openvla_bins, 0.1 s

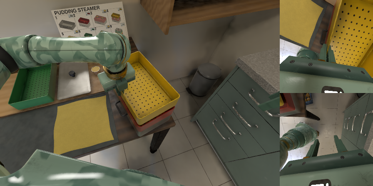R 379 25 364, -10 45 89, 84 -44 32, 50. L -78 -5 494, -4 50 87, 86 -42 28, 3. Base. Head 12 55. Camera 1353, 0 -57 -82

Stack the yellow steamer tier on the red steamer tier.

128 128 128 128 128 128 115 128 128 129 128 129 128 1 128 128 128 128 128
